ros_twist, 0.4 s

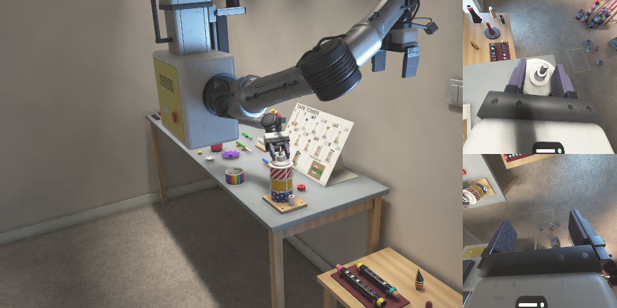R 387 -473 607, 0 0 -100, 0 -100 0, 94. L 339 31 207, -26 -85 -45, -96 29 0, 46. Base. Camera -429 -1286 834, 36 85 -37, 91 -41 -7

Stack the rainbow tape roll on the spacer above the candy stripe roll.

right_twist: {linear: {x: 0.000, y: 0.000, z: 0.000}, angular: {x: 0.00, y: 0.00, z: 0.00}}
right_gripper: {position: 0.094}
left_twist: {linear: {x: 0.018, y: 0.063, z: 0.042}, angular: {x: 0.00, y: 0.00, z: 0.00}}
left_gripper: {position: 0.086}
cmd_vel: {linear: {x: 0.000, y: 0.000}, angular: {z: 0.000}}
